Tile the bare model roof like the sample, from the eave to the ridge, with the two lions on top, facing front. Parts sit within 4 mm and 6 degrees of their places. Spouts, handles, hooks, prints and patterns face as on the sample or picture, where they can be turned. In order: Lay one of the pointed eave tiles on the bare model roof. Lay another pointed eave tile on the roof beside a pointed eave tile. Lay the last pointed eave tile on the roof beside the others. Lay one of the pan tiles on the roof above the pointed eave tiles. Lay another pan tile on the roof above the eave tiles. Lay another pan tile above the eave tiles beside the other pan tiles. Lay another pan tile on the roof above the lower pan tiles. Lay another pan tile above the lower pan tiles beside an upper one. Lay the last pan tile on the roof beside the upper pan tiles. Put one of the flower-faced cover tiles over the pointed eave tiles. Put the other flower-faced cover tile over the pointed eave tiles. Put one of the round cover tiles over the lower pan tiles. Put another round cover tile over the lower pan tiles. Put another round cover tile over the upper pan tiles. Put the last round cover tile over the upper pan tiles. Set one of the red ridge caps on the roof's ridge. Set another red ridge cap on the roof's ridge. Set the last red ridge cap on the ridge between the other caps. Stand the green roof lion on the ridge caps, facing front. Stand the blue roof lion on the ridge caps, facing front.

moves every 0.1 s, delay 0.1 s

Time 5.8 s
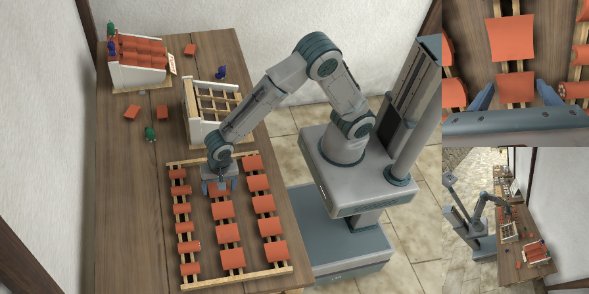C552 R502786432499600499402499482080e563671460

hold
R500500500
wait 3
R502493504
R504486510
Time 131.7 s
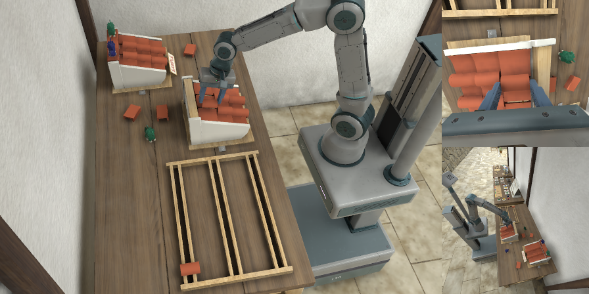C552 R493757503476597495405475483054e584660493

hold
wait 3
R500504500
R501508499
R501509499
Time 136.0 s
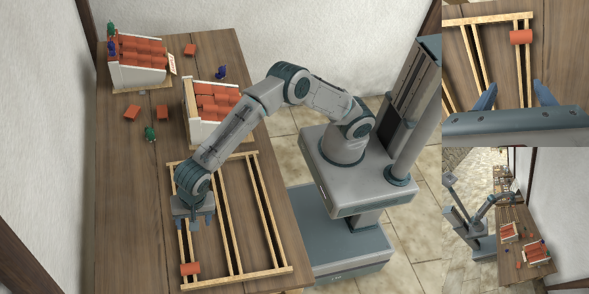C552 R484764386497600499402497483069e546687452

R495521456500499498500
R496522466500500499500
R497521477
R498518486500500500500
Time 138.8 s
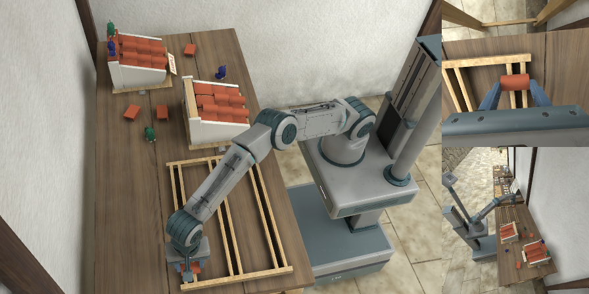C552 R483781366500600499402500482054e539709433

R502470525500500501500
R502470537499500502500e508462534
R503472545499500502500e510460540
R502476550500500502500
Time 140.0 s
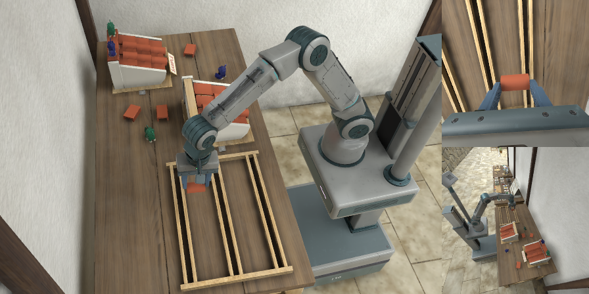C552 R485755420491600498402490482054e559672471

R504490553500500503500
R503491554500500503500
R503493554
R503494554499501502500
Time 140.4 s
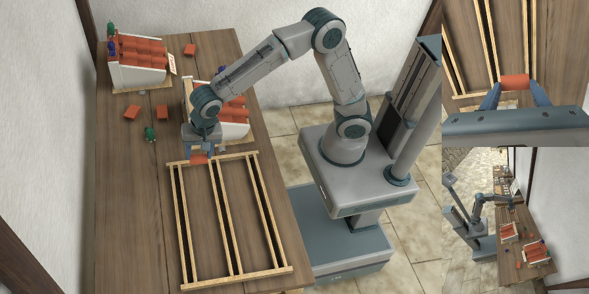C552 R486751443487599497403486482054e569665480

R503494554499501503500
R503494554500500503500
R503495554500500502500
R503497554500500502500
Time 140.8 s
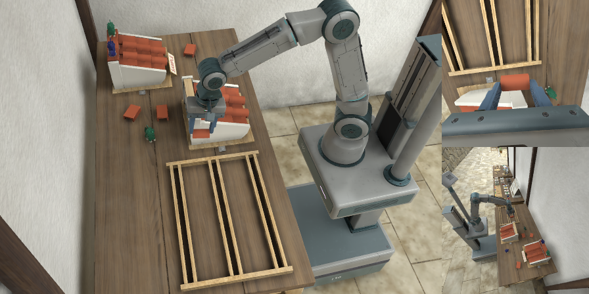C552 R487749466483598496403482483054e578662486

R504497554500500502500
R504499554500500502500
R503500554500500503500
R503503554500500503500
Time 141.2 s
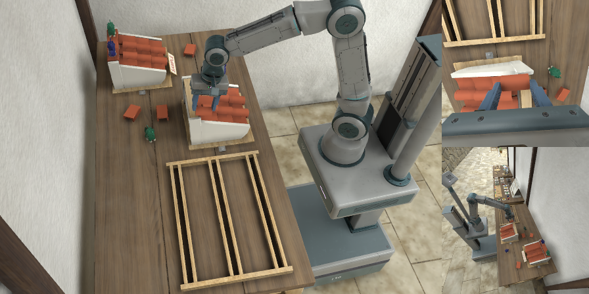C552 R489748489480598496404479483054e583660490

R503506552500500502500e501502517
R502510546500500502500
R502513539
R502515525500500501500
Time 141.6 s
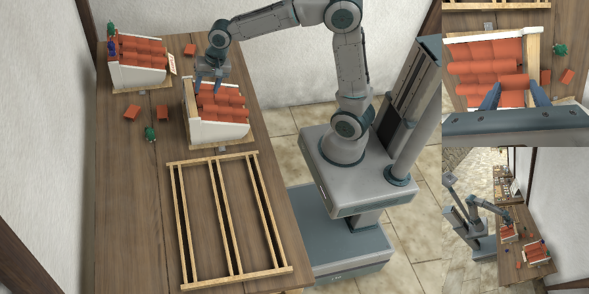C552 R489750511476597496405476483054e583661496

R501515514
R501511507
R500507502
R500503500
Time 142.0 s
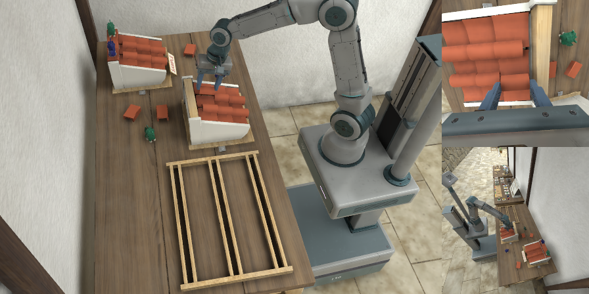C552 R490756518475597496405475483054e581663500

hold
hold
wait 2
R500504500
R500508500499500500500
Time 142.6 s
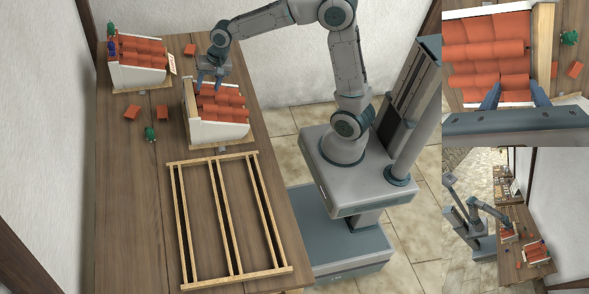C552 R490757518475597496405475483054e581663500

R500509500
R500508500
R500507499
R500506500
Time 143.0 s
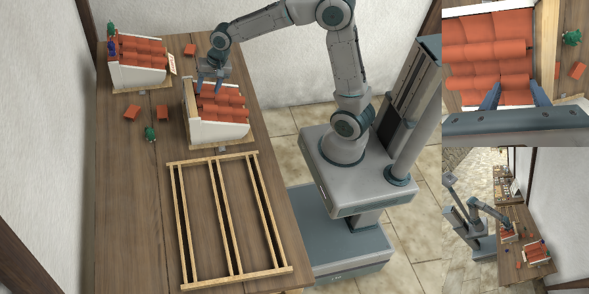C552 R490760519475597495405475483054e580663501

R500503500
R500501500
hold
hold
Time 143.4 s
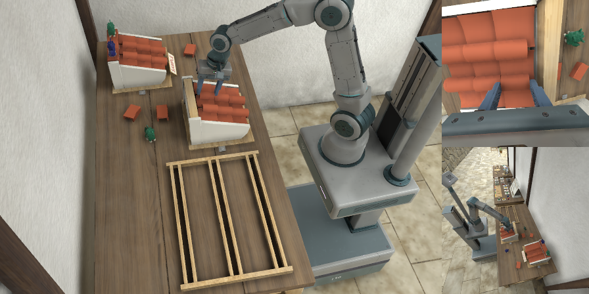C552 R490762518475597495405475483054e579664501

R500500500500500500510
R500500500500500500506
hold
hold
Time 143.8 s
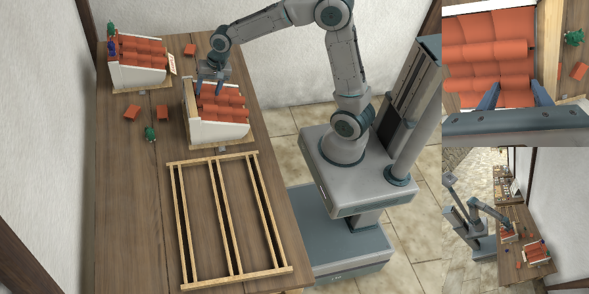C552 R490762518475597495405475483060e579664501

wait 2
R502494500500500499500
R503487501501500497500
R504482501501500493500
R504482501502500490500
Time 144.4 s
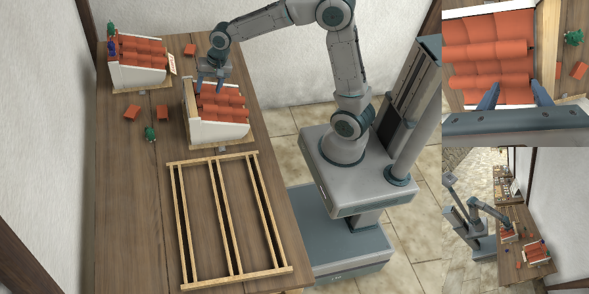C552 R491757519480598496404480483060e579663500

R502483501502500488500
R501483500502500488500
R500486500502500490500
R500489500501500493500
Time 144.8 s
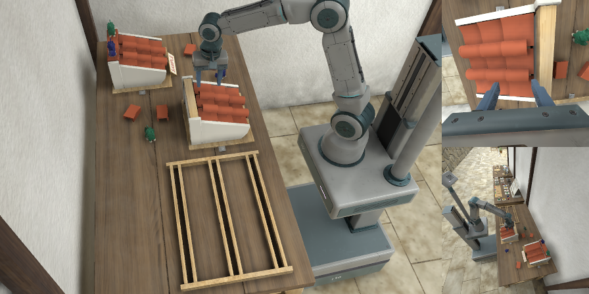C552 R492750519496600499402496483060e575665500

R500492500
R500495501
R500497500
hold
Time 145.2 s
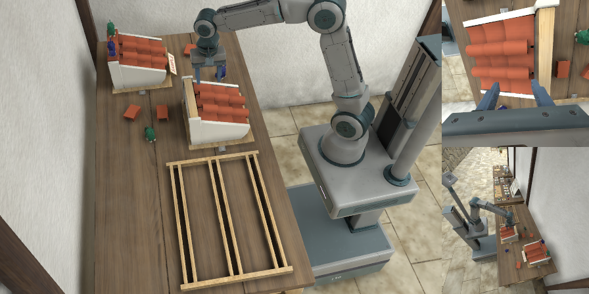C552 R491748519499600499402499483060e574665500

hold
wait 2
B501500499
B510500496
B525500490
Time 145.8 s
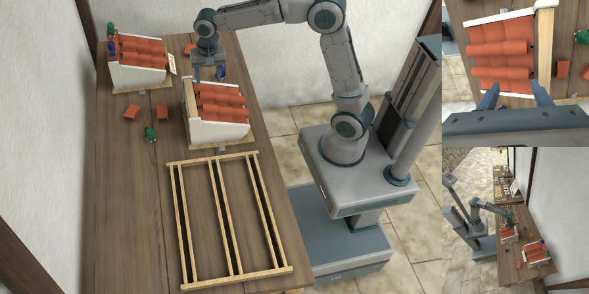C552 R491748519499600499402499483060e574665500

B539499481
B545499474
R500500502 B540498476
B526499484
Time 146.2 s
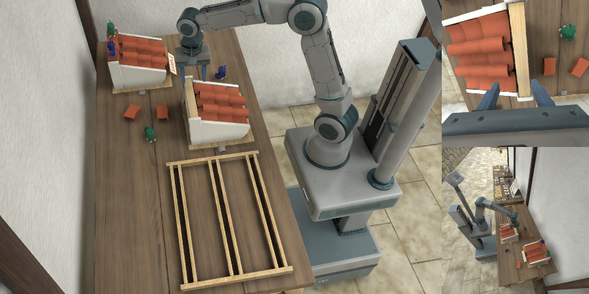C552 R477748520499600499401499486060e561665499

R502499500 B512499492
B508499499
B511499502
B510499502
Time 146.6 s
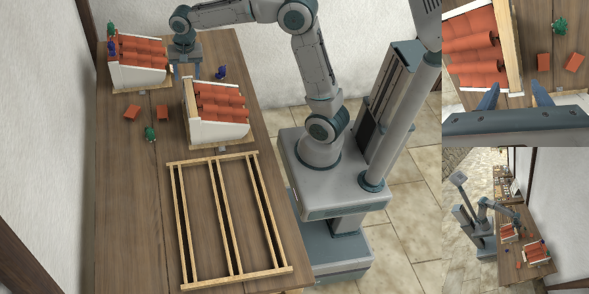C552 R471748522499600499401499488060e552665498

hold
hold
hold
hold
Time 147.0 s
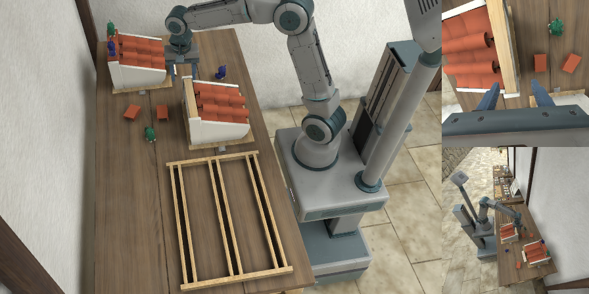C552 R470748521499600499401499488060e551665498

hold
R499499500 B500500500
R493498500
R485498499500501500500
R474505499500504500500
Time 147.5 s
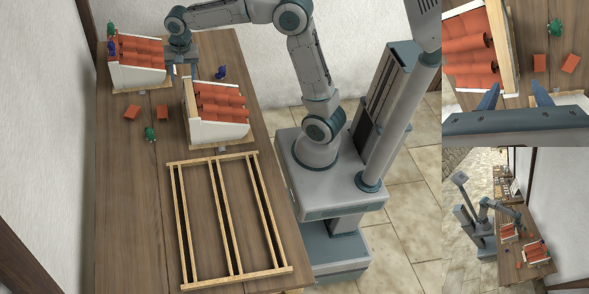C552 R469747521499600499401499488060e551666498

R465514498500507500500
R458523498500510500500
R455527498500512500500
R454530498501513500500
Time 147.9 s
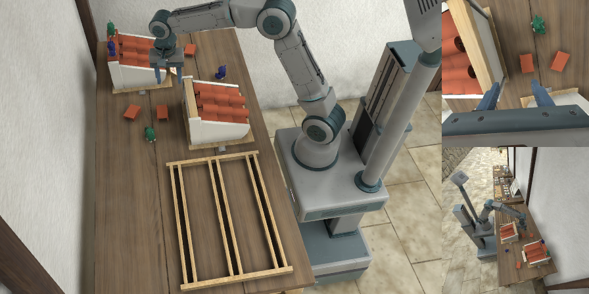C552 R455752521499600499400499498060e538673501

R455531498501513500500
R455531497501513501500
R457531498500513501500
R462529498500512501500
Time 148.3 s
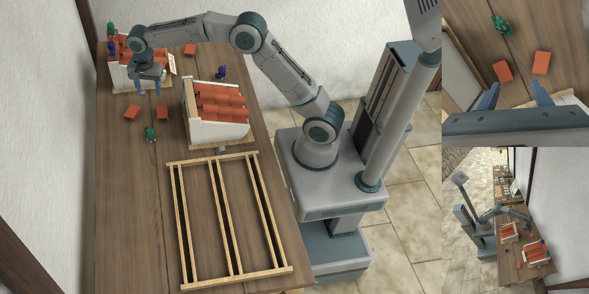C552 R436765519499600499401500517060e520687503

R468526498500510501500
R476520499501507501500
R484516499501504500500
R491510499
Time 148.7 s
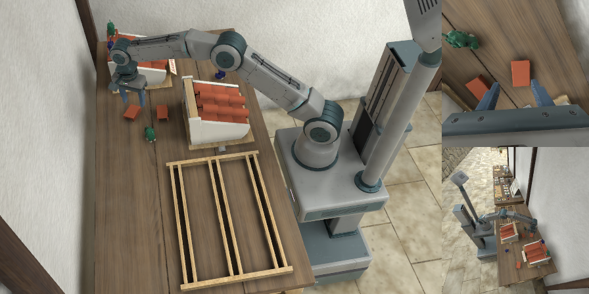C552 R422776519499600499405499531060e508703502

R496506500
R499502501
hold
hold
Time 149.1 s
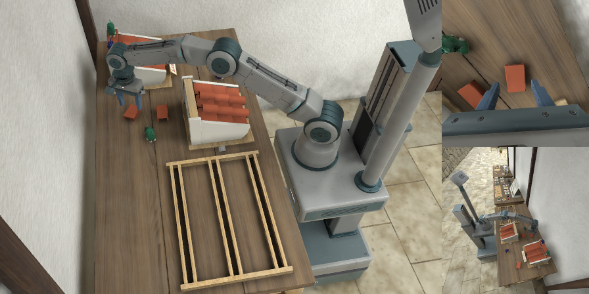C552 R420779518499600500405499532060e505707501

hold
hold
hold
R501500500
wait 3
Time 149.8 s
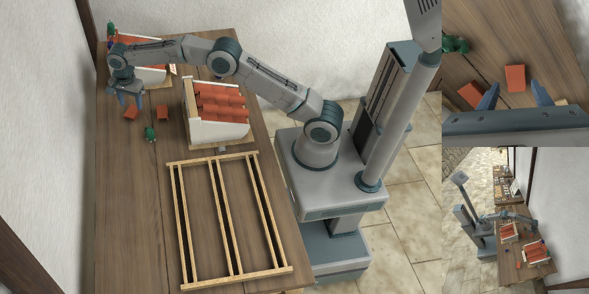C552 R420779518499600500405499532060e505706501

R499508499
R499517499e498507505
R499521499e498508505
R499518500e498506503
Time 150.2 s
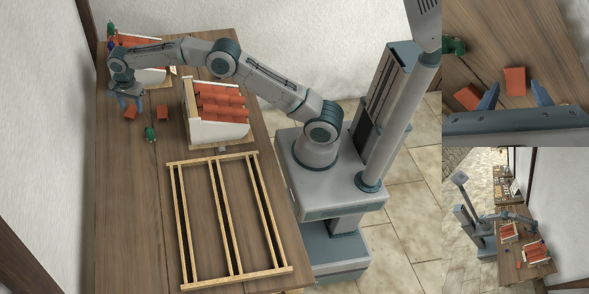C552 R419785518499600500405499532060e505709503

R499512499e498504500
R500507499
hold
hold
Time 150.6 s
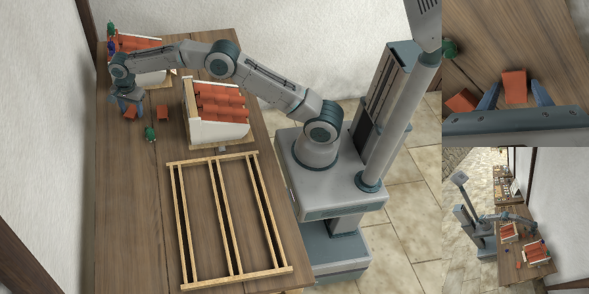C552 R419789518499600500405499532060e504710503

R500500500499500500471
hold
R500500500500500500500
R500500500
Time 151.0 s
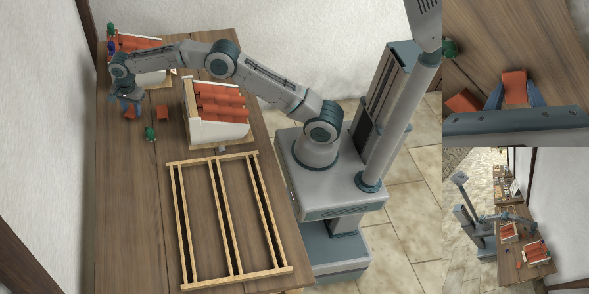C552 R419788518499600499405499532041e504710503

hold
hold
R504492499
R508484497
R516476493500498500500
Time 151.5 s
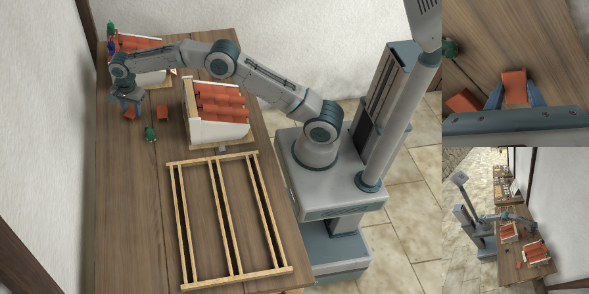C552 R420788518499600499405499532041e505709503

R524472489500495500500
R532468486500492500500
R536467485500490500500
R538469484500489500500
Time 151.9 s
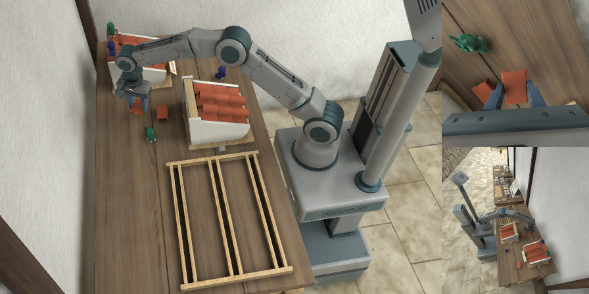C552 R429776514499600500403499526041e514694501

R539469484500489499500
R539470483500489499500
R539471482499490499500
R540472483499490500500
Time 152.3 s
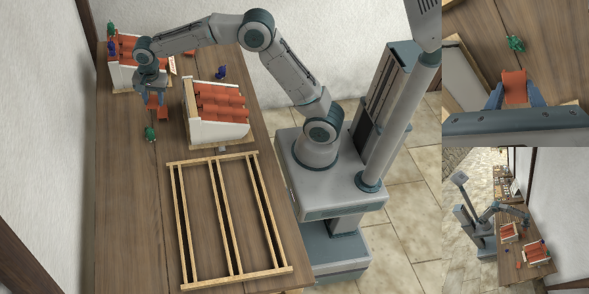C552 R448762506498600500400499508041e533674496

R541472483500489500500
R542474482500489499500
R541477482500490499500
R538482483500491499500
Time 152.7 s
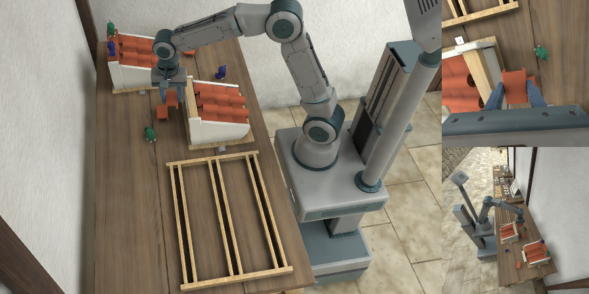C552 R463752500498600500400498494041e547666491

R534488485500492500500
R525498489500495500500
R516505493
R507507497499499499500
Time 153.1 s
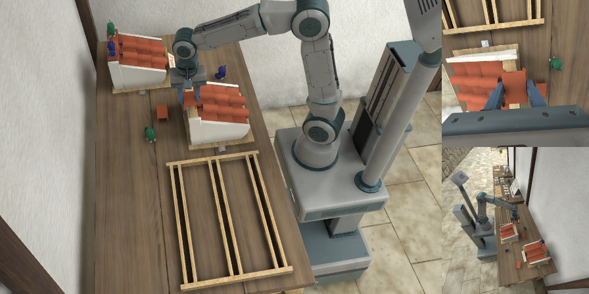C552 R477747494498600500401498483041e561660485

R503506499
hold
hold
hold
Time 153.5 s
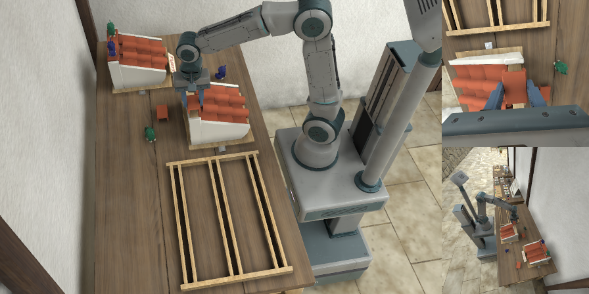C552 R479750493499600499402499482041e562660485

R499504499
R499509499501500500500
R500512499
R501512500
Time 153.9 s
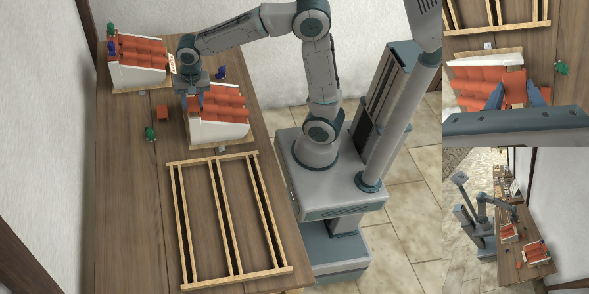C552 R479752492499600500402499482041e561660485

R500511499
R500510498
R500508498
R500506499
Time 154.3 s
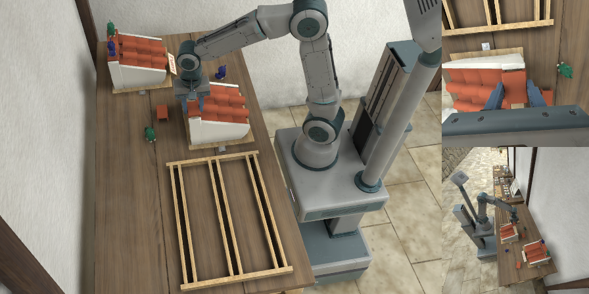C552 R479757492499600500402499483041e559660486

R500503499
hold
hold
R500501500500500500515
hold
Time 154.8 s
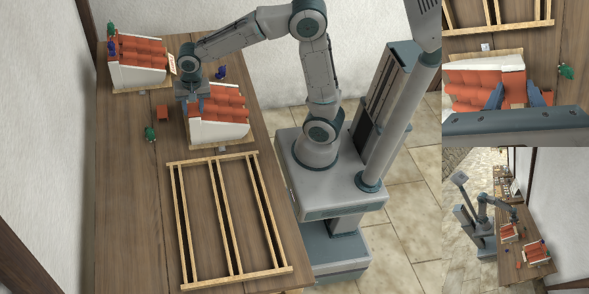C552 R479758492499600500402499483041e558661486

hold
hold
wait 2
R500491500
R499480501
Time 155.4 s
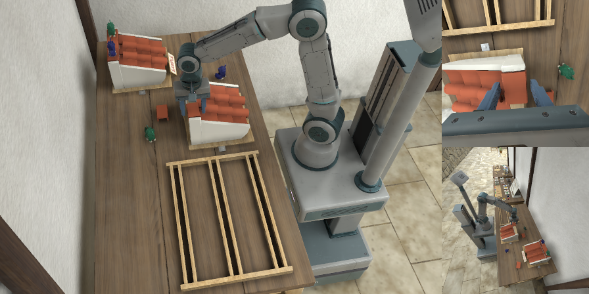C552 R479758492499600500402499483056e558661486

R496469504
R491466509
R479475519500501500500e489504512
R468491528500501500504
